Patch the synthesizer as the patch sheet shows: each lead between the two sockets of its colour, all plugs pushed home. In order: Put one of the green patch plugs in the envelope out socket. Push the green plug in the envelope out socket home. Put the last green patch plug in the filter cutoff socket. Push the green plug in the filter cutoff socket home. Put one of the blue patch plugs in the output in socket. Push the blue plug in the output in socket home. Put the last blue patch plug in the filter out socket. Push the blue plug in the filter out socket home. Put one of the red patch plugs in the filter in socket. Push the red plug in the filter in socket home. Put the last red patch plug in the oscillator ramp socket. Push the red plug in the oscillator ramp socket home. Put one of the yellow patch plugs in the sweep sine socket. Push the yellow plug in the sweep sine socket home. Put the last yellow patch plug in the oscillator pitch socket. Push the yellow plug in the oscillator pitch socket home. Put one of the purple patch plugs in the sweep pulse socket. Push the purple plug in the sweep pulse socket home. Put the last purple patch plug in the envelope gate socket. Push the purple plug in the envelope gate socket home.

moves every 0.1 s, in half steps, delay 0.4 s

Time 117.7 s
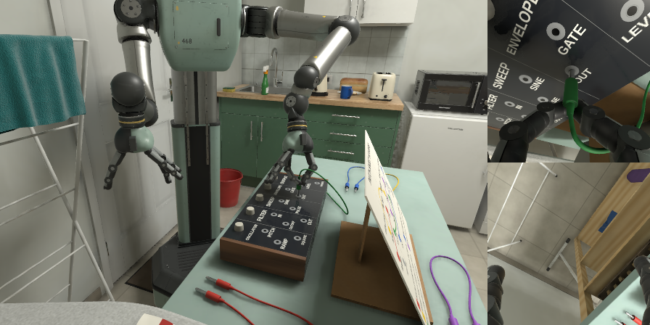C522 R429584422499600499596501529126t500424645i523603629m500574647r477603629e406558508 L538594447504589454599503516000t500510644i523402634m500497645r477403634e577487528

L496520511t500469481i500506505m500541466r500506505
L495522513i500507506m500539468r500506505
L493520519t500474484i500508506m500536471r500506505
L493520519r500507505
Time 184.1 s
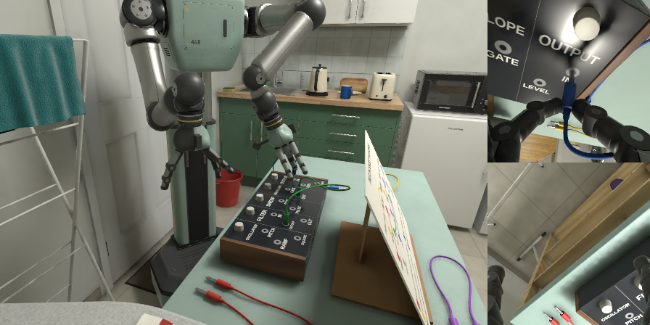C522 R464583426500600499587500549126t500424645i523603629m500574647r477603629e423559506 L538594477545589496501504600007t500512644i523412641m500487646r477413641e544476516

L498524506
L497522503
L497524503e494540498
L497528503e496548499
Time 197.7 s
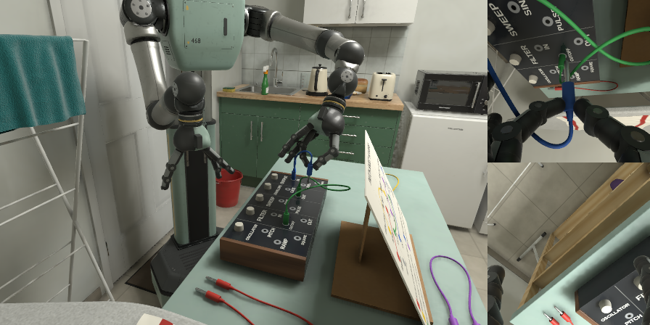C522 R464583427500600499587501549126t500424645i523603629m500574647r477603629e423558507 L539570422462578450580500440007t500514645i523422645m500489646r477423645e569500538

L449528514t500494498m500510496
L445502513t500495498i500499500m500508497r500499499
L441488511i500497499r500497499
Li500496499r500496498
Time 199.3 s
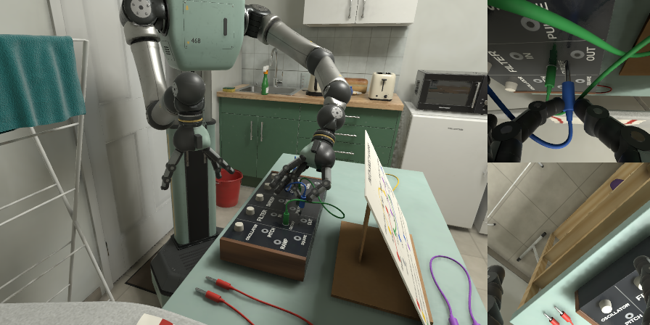C522 R464583426500600499587501549126t500424645i523603629m500574647r477603629e423558507 L536589416464570439586500449008t500514645i523418643m500488647r477418643e562514538

L452494509496510494500
L453494507
L449498508
L448500509
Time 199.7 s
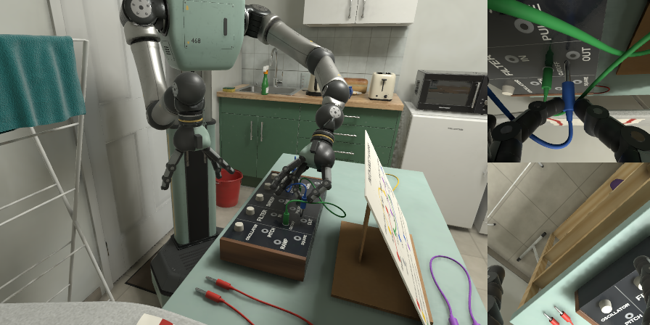C522 R464583426500600499587501549126t500424645i523603629m500574647r477603629e423558507 L537589415468571438586494449008t500514645i523417643m500488647r477418643e562513538

L447500511
hold
L446486509
hold
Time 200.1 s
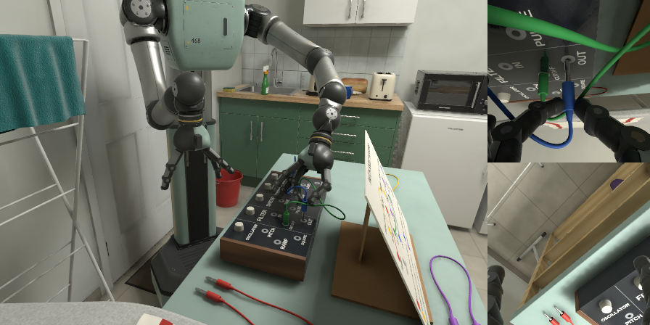C522 R464583427500600499587501549126t500424645i523603629m500574647r477603629e423558507 L537591415470572438585491449008t500514645i523417643m500488647r477418643e562514537

hold
hold
hold
L446486509497512503500
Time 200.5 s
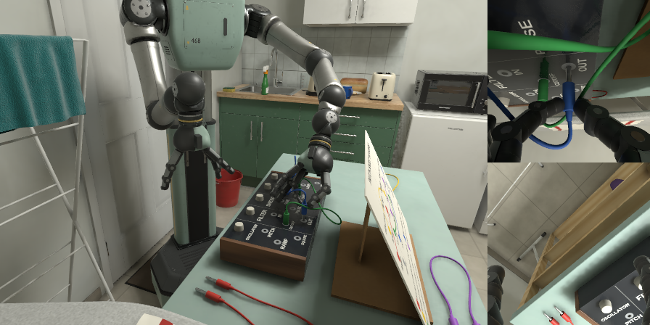C522 R464583426500600499587501549126t500424645i523603629m500574647r477603629e423558507 L537593415471572438586491449008t500514645i523417643m500488647r477418643e561515537

hold
L446484509
hold
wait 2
Lr500499500
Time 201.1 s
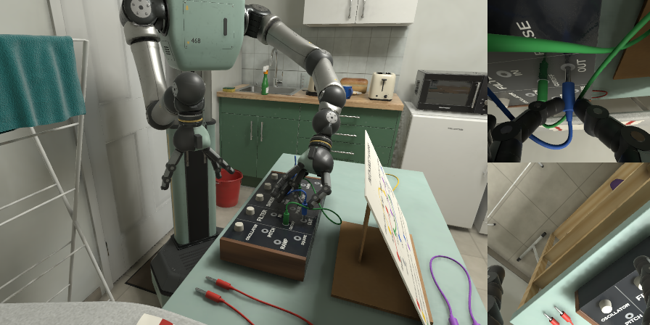C522 R464583426500600499587501549126t500424645i523603629m500574647r477603629e423558507 L537593415471572438585491449008t500514645i523417643m500488647r477418643e561515537

L444486510t500498499i500494496m500504498r500493497
Lt500503500i500485491m500497499r500488493
L442486509499510504500t500506500i500484489m500494499r500484489
L437484506508506503500t500506500i500486489m500493500r500487491
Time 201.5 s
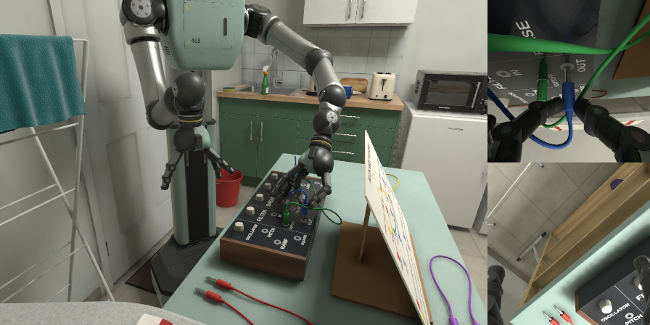C522 R464583426500600499587501549126t500424645i523603629m500574647r477603629e423558507 L537593415471572438585491449008t500514645i523417643m500488647r477418643e561515537

L428478505518500502500i500494495r500490492
L418474505525500502500i500498498m500498500
L408478510527504503500i500497498
L400482514520508503500i500497497e393462412
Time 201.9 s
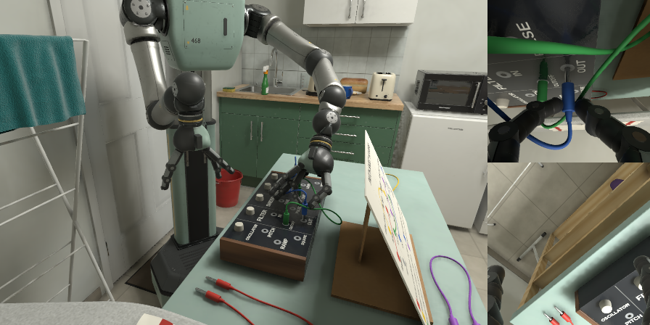C522 R464583427500600499587501549126t500424645i523603629m500574647r477603629e423558507 L537594415471573438586491449012t500516645i523404635m500486646r477407637e561515537

L396482519513512505500e402466424
L400490525513514506500e398470433
L407504536514512507500e401472438
L415506543517512506500e403474443
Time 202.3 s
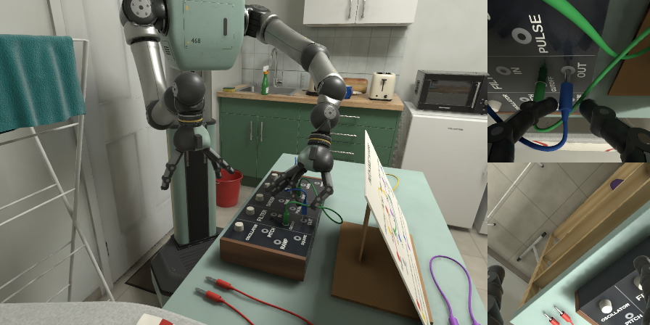C522 R464583426500600499587501549126t500424645i523603629m500574647r477603629e423558507 L537594414477584450591499457021t500520645i523401632m500481646r477398629e553509528

L417506545e412492455
L416512547509516505500m500500501e422516469
hold
hold
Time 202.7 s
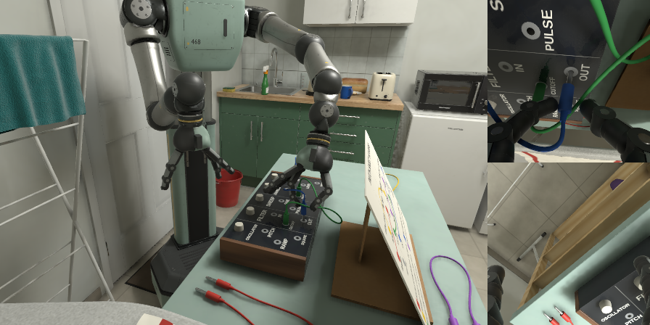C522 R464583427500600499587501549126t500424645i523603629m500574647r477603629e423559506 L537594413480588457593504463021t500520645i523398629m500482646r477398629e547501521

hold
hold
hold
hold
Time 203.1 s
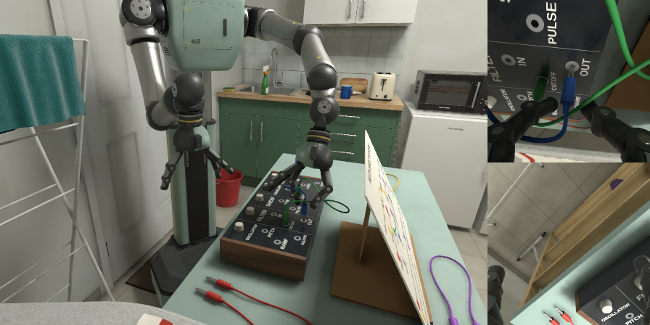C522 R464583426500600499587500549126t500424645i523603629m500574647r477603629e423559506 L536592412480589460593505464021t500520645i523398629m500481647r477398629e545496518

hold
hold
L412522552504518506500m500502499
L406520550501518504500t500496500m500506499e445540481
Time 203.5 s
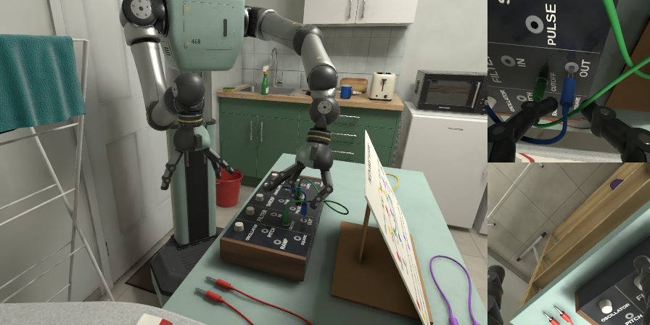C522 R464583426500600499587501549126t500424645i523603629m500574647r477603629e423559506 L536592413480589460593505464021t500520645i523398629m500481647r477398629e545496518

Le440540479
Lt500496500m500505500
Lt500496500m500504500
Lt500496500m500504500
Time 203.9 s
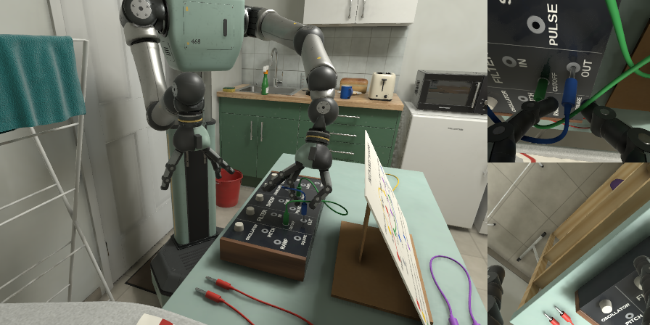C522 R464583426500600499587500549126t500424645i523603629m500574647r477603629e423559506 L535592413481589459593503464020t500520645i523398629m500482647r477398629e546496518

Lt500495500m500499500
L413510542t500494498i500501501m500510496r500501501
Lt500482492i500505504m500528486r500504504
Lt500473484i500506505m500542472r500506505
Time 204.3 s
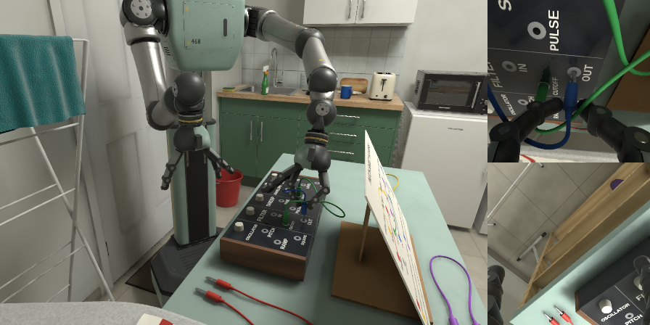C522 R464583426500600499587501549126t500424645i523603629m500574647r477603629e423559507 L535593414481589459593503464012t500517645i523398629m500487647r477398629e547499520

Lt500470482i500506505m500544468r500506505
Li500506505r500506505
Lt500472483i500506505r500506505
Lt500474485i500507505m500541472r500507505
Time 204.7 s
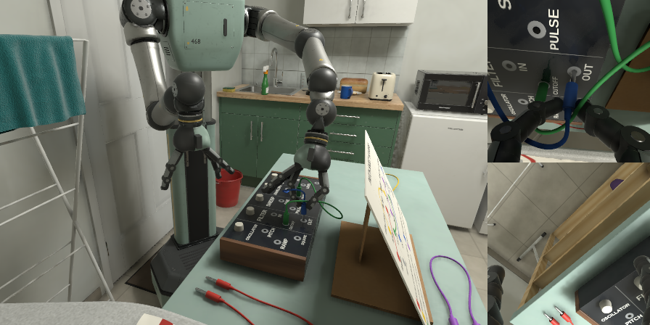C522 R464583426500600499587501549126t500424645i523603629m500574647r477603629e423559507 L535593413481589458593503464008t500514645i523400631m500489646r477399631e547499520

L415512544t500479490i500507504m500534480r500507505
L417512545t500485493i500507504m500526486r500506504
L417514545t500488495i500507504m500523489r500505503
Li500507504r500503502
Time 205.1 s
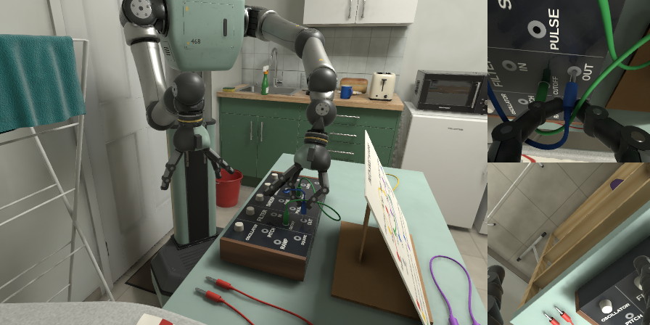C522 R464583426500600499587501549126t500424645i523603629m500574647r477603629e423559507 L535593413481589458593503464007t500513644i523407637m500489646r477406636e547499520

Lt500487494i500507503
Lt500485494i500504502m500524488r500501500
Lt500486494i500503501m500523489r500499499
Li500502501r500499499
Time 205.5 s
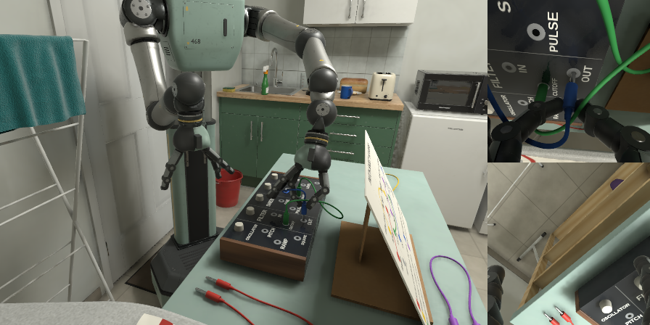C522 R464583426500600499587501549126t500424645i523603629m500574647r477603629e423559507 L536594414481589458593503464008t500514644i523415642m500489646r477414641e548499520

L415512543t500483492m500527486r500502501
L419514544t500480490m500531482
L418518546t500477488m500535478r500504502
L417522545t500475486m500538475
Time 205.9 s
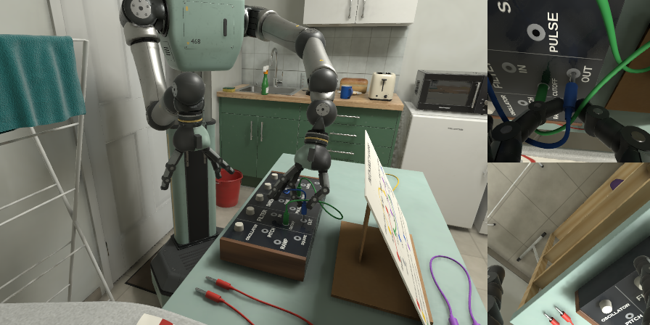C522 R464583426500600499587500549126t500424645i523603629m500574647r477603629e423559507 L536594414481589458593503464008t500514644i523421645m500489646r477414642e548499520

L415526544t500472484m500541471r500502501
L414530546t500471483m500543469r500503501
L414534546
L415538549508518507500e420528468
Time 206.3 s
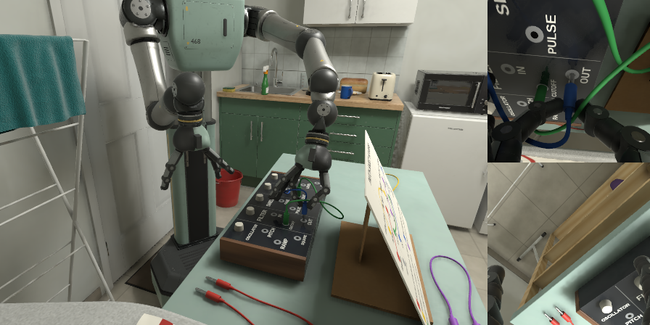C522 R464583426500600499587500549126t500424645i523603629m500574647r477603629e423559507 L536594414481589458593503464007t500514644i523422645m500489646r477417643e548499520

L415542551r500502501e422528469
L420542553509516505500e425530472
L422546555e424536474
L421548557e424540476
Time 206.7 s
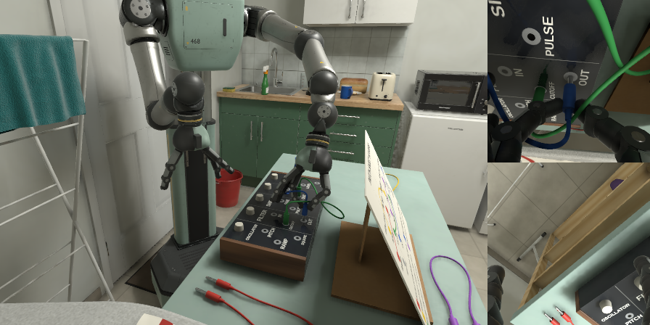C522 R464583427500600499587500549126t500424645i523603629m500574647r477603629e423559506 L536595414481589458593503464006t500513644i523422645m500489646r477420644e547500520

L422552560e428542477
L424554560510514508500e427546479
L426552561e427548479
L427550564511514506500e427546479
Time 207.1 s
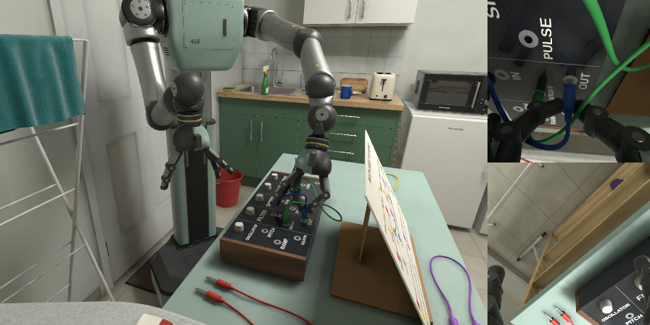C522 R463583427500600499587500549126t500424645i523603629m500574647r477603629e423559506 L536597414481589458593503464006t500513644i523422645m500489646r477422645e546499519

L425550565e428548481
L425550565513514506500e430548482
Le432548483
hold
